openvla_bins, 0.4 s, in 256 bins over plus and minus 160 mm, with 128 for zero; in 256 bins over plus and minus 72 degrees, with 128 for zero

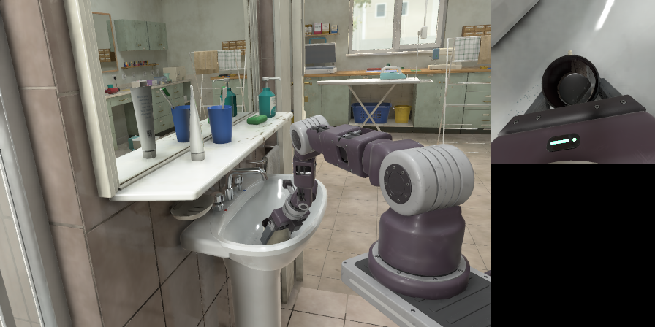R 99 232 1199, -26 64 72, 85 -20 49, 85. Camera 1294, -5 -95 -29

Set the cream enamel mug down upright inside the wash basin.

128 128 128 128 128 128 245
